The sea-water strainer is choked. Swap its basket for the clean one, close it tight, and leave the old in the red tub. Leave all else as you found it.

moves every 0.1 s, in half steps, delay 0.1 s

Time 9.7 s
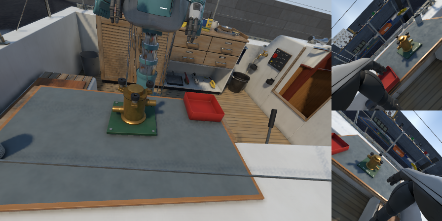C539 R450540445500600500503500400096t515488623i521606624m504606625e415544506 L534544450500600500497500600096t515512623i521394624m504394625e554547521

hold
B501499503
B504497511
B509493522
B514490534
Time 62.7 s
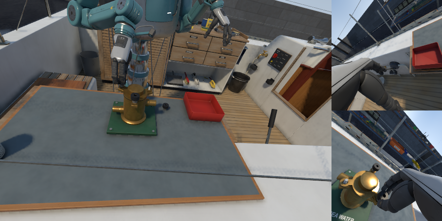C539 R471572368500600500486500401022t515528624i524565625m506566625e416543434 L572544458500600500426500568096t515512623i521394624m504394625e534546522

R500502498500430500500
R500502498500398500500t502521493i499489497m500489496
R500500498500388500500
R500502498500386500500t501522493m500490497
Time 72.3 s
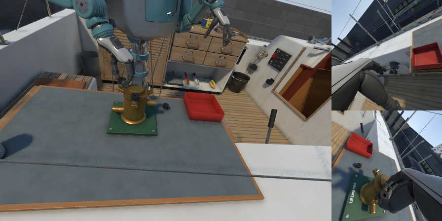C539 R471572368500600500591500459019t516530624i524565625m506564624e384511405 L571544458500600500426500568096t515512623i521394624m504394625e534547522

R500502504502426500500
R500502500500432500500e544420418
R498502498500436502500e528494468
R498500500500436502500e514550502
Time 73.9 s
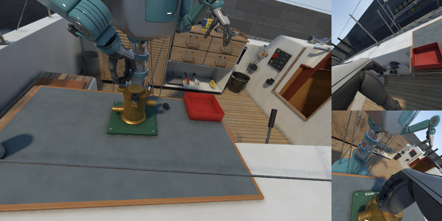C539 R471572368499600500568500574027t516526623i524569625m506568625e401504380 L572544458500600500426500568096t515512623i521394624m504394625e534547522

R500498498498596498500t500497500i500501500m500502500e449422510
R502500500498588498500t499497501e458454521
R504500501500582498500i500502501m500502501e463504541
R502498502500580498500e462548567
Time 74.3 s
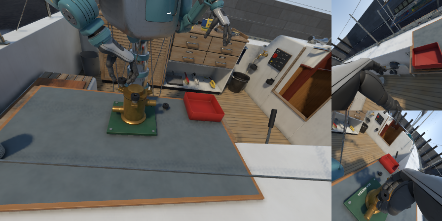C539 R471572368499600500599501514032t516523624i524570625m506570625e389491384 L572544458500600500426500568096t515512623i521394624m504394625e534547522

R500498500500584498500
R502498498498590498500
R502500498498598500500
R502500498498604500500
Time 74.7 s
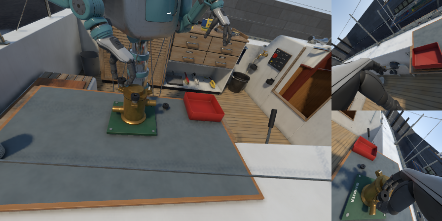C539 R471571368500600500588500453034t515522625i524571625m506571626e383507402 L572544458500600500426500568096t515512623i521394624m504394625e534547522

R502500498500608500500
R502498500500608500500
R502500502500606500500
R502500502500598502500t500504500i500498500m500496500
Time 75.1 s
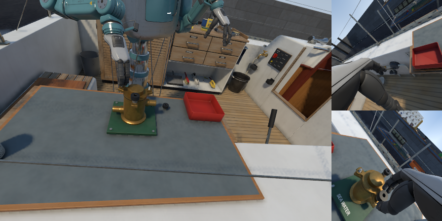C539 R471571368501600500528500404033t515522625i524571625m506571626e398533427 L572544458500600500426500568096t515512623i521394624m504394625e534547522

R504500501500566502500t500506500i500496500m500494500
R504500501500534502500t500506500
Rt500505500i500496500m500494500
Rt500500499i500496501
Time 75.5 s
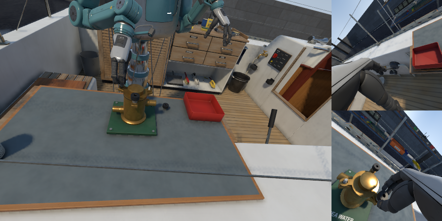C539 R471571368500600500486500401024t515527625i524567625m506566626e417543435 L572544458500600500426500568096t515512623i521394624m504394625e534547522

Ri500496500m500499499
Rt500507498i500499499m500497498
R502502502500490500500t501517496i499496498m500493497
R502502500500450500500t502523493i499493497m500490496
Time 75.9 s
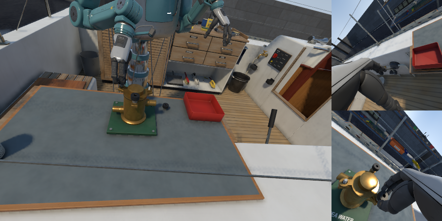C539 R471571368500600500487500401022t515528624i524565625m506564625e418544435 L572544458500600500426500568096t515512623i521394624m504394625e534547522

R500500498500408500500t502521494
R500500498500388500500i499492498m499489496e364414428
R502500500500386500500t502523493i499491498m499488496
R502502500502386500500t502523492
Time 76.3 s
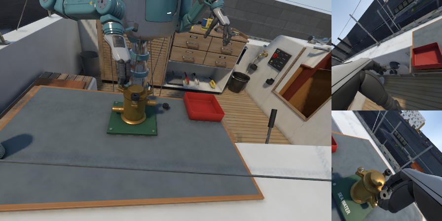C539 R471571368499600500550500414019t515530624i524564625m506564625e398533426 L571544458500600500426500568096t515512623i521394624m504394625e534547522

R500502500502388498500
R500502502502400498500
R500502502502414500500
R500502502502420500500e532380383
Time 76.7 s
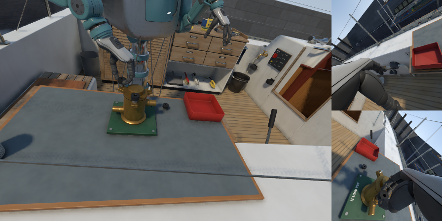C539 R471571368500600500596500473019t515530624i524564625m506563625e383505400 L571544458500600500426500568096t515512623i521394624m504394625e534547522

R500502502502424502500e543418412
R498502498500428502500t503522493i498492497m500489495e535486457
R498502498500424500500e524550495
R498502502502414500500
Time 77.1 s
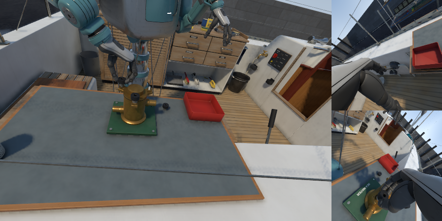C539 R471571368499600499596501528019t515530624i524564625m506564625e390489382 L572545458500600500426500568096t515512623i521394624m504394625e534547522

R500502502502408500500
R502498502502436500500
R500492502
R498488502
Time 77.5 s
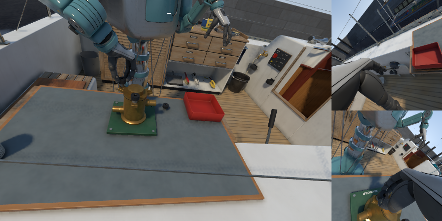C539 R471571368500600500570500572019t515530624i524564625m506564625e397502381 L572545458500600500426500568096t515512623i521394624m504394625e534547522

R500488502t502520494m500489496
R500488500t501515495i499494498m500492497
R500488500
R500490500
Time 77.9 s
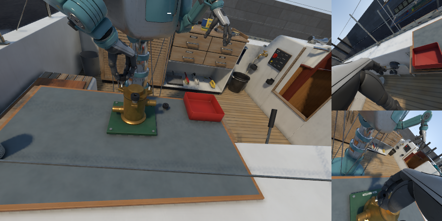C539 R471568368500600500570500572020t515530624i524565625m507564625e397500380 L572544458500600500426500568096t515512623i521394624m504394625e534547522

hold
hold
hold
R495488495500504500500
R489480491500510500500
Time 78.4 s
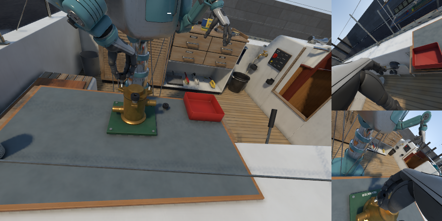C539 R471567368500600500570500572020t515530624i524565625m507564625e397500380 L572544458500600500426500568096t515512623i521394624m504394625e534547522

R480488488500522500500e479444495
R476500487500536500500
R478506485500542500500e476450505
R480512484500546500500t502517495i499493498m499491496e467498530
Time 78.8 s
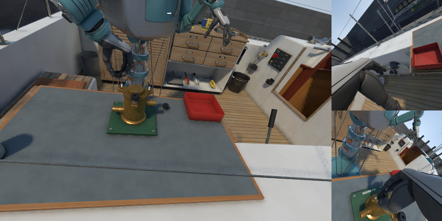C539 R467565366500600500580500559020t515530624i524565625m507564625e393489379 L572544458500600500426500568096t515512623i521394624m504394625e534547522

R467520478500564500500t502518495m499490496e451534563
R452530472500584500500
R450536470498592500500t501516495
R456546469498592500500t501519494i498492498e465542577
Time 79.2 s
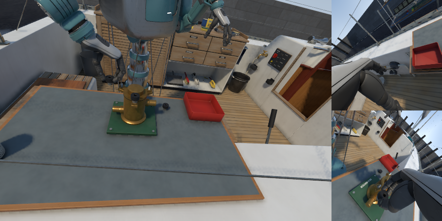C539 R460569361500600500599500516019t516530624i524565625m506564625e384492390 L572544458500600500426500568096t515512623i521394624m504394625e534546522

R460566471500588500500t502521493i498491498m500489496e483568577
R463588474500582500500t502522492i498490497m500488495e504594580
R474604483498572500500e529614585
R489608491498558500500e551620584
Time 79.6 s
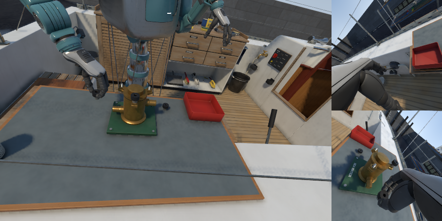C539 R451583355500600500588500453019t516530624i523565625m506564625e380505407 L572545458500600500426500568096t515512623i521394624m504394625e534547522

R502590498500542500500e555596566
R506566501500526500500
R504544501498512502500
R502528502t501515496i499493498m500491497
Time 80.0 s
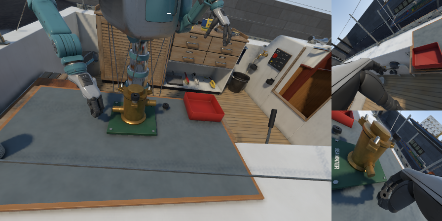C539 R449602354500600500568500427019t516530624i523565625m506564625e389525420 L572545458500600500426500568096t515512623i521394624m504394625e534547522

R502514502500500500500t500504499i500498499m500497499
R502506500t500499500i500501500m500501500
Rt500499500i500502500m500501500
Rt500499500i500502500m500502500
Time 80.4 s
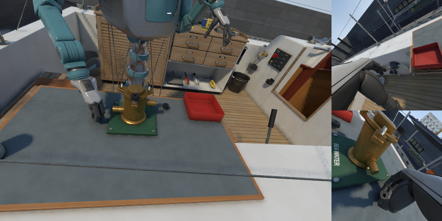C539 R450605354500600500567500425021t515528624i524565625m506565626e391527421 L572544458500600500426500568096t515512623i521394624m504394625e534547522

Rt500499500i500503500m500503500
Rt500494500i500506501m500507500
Rt500493500i500507501m500507500
Ri500504500
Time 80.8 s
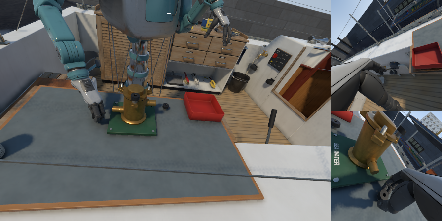C539 R450606354500600500567500426028t515526624i524570625m506569626e391527421 L572544458500600500426500568096t515512623i521394624m504394625e534547522

hold
hold
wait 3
R500482500500502500500
R502462500500506500500
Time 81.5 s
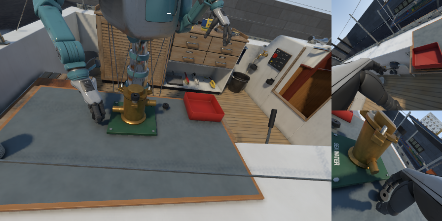C539 R450606354500600500567500426038t515521624i524573625m506574626e391527421 L572544458500600500426500568096t515512623i521394624m504394625e534547522

R508434499500514500500
R514414498500524500500
R528402497500530500500
R545402492500534500500
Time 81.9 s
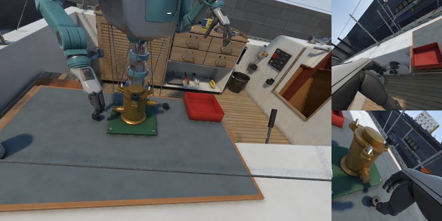C539 R451593354500600500559500419038t515521624i524573625m506574626e391527426 L572544458500600500426500568096t515512623i521394624m504394625e534547522

R565410488500546500500
R579422484500558502500
R591436485500558502500
R597448484500552500500
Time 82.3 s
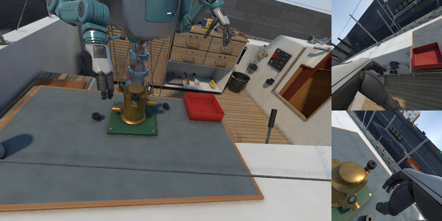C539 R464573351500600500529500404038t515521624i524573625m506574626e406538426 L572544458500600500426500568096t515512623i521394624m504394625e534547522

R587460485500544500500
R569470489500534500500
R546486494500520500500
R526500497500510500500
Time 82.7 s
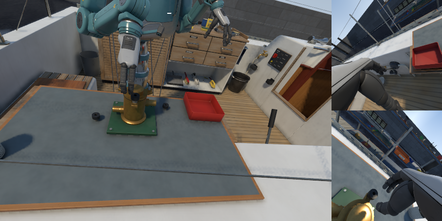C539 R482564348500600500496500400038t515521624i524573625m506574626e433545417 L572544458500600500426500568096t515512623i521394624m504394625e534547522

R510504497
R504504500500502502500
hold
R500500500
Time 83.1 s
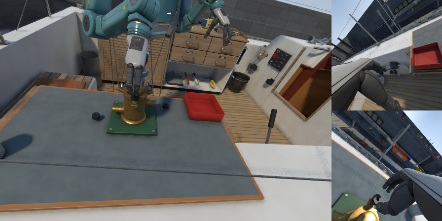C539 R486564348500600500491500400038t515521624i524573625m506574626e437545416 L572544458500600500426500568096t515512623i521394624m504394625e534547522

hold
hold
R498500500
hold
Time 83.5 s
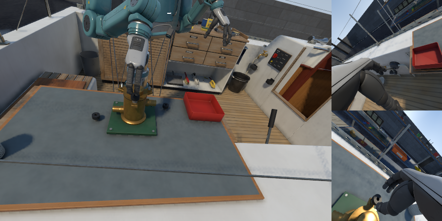C539 R486564348499600500491500400038t515521624i524573625m506574626e438545416 L572544458500600500426500568096t515512623i521394624m504394625e534547522

hold
hold
R500518500
R500536500t500503500i500498500m500497500
R500538500t500509500i500492500m500491500
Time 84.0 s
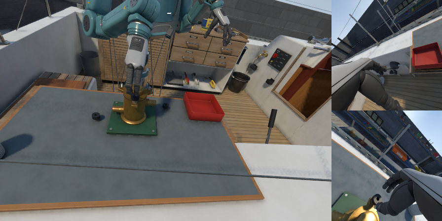C539 R485566348499600500491500400038t515521624i524573625m506574626e437545417 L572544458500600500426500568096t515512623i521394624m504394625e534547522

R500530500t500502500i500497500m500497500
R500518500t500507499i500497500m500497499
Rt501515496i499494498m500493497
R500502500t502523493i499489497m500489496
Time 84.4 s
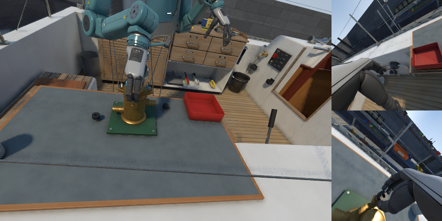C539 R485572348499600500491500400028t515526624i524569625m506568625e436546419 L572544458500600500426500568096t515512623i521394624m504394625e534547522

Rt502522493
Ri499491498m500492497
hold
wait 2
R500500498500492498500
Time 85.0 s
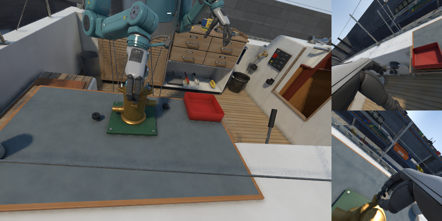C539 R485572348499600500491500400020t515530624i524565625m507564624e436546419 L572544458500600500426500568096t515512623i521394624m504394625e534547522

R500502496500454500500
R500502496500412500500e399472464
R500502498500390500500
R500502498500384500500
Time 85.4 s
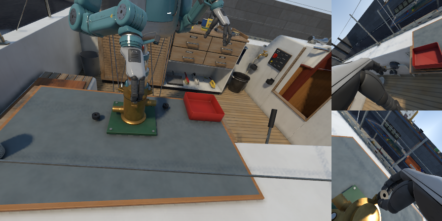C539 R485572348499600500533500406019t515530624i524565625m507564624e425543416 L572544458500600500426500568096t515512623i521394624m504394625e534547522

R500502498500384500500
R500502500502386500500e435420411
R500502500502386500500
R500504500502386500500e506442419
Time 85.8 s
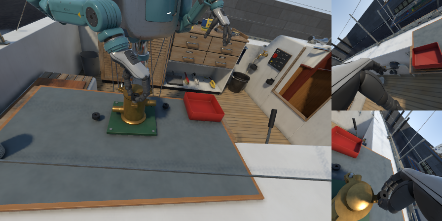C539 R485572348499600500592501462019t515530624i524565625m506564624e406528399 L572545458500600500426500568096t515512623i521394624m504394625e534547522

R500504500502386500500
R500502500502384500500
R500502500502384500500
R500502500502384500500
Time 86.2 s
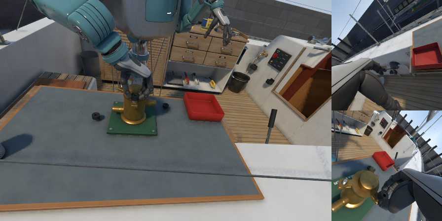C539 R485572347500600499590501543019t516530624i524565625m506564624e412519383 L572544458500600500426500568096t515512623i521394624m504394625e534547522

R500502502502386500500
R498502502500392502500t501515495i499493498m499494498
R498502502500426502500t500505499i500498500m500498500
Rt500499500i500501500m500501500
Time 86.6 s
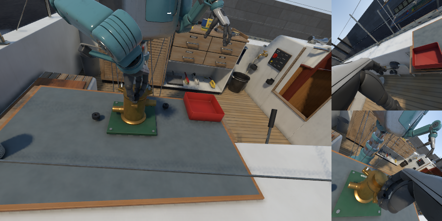C539 R486572347500600500534500594020t516530624i524565625m506564624e431516374 L572545458500600500426500568096t515512623i521394624m504394625e534547522

R498502500500504502500t500499500i500501500m501501500
R498502500500530500500t500499500i500502500m500502500
R498502500500564500500t500498500i500503500m500503500
R500500500500592500500t500497500i500503500m500503500
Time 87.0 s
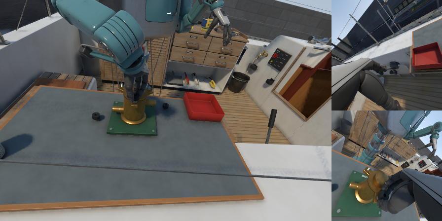C539 R486572348500600500543500590025t515527624i524567625m506566624e433515373 L572545458500600500426500568096t515512623i521394624m504394625e534547522

R500498500500604498500i500501500
R500498500500606498500t500497500
R500500500500606498500i500501500m500502500e416512555
R500500500500606498500
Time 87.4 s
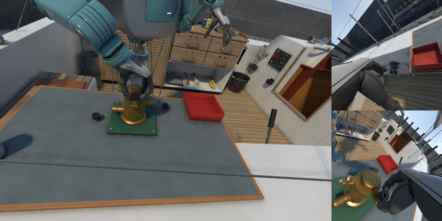C539 R485572348499600500593501536030t515524624i524569625m506569624e414518381 L572544458500600500426500568096t515512623i521394624m504394625e534547522

R500498500500608498500m500502501e449520559
R502498502500606500500t500499501
R502500502500606498500e505558572
R502500500498608498500t500499500i500501500
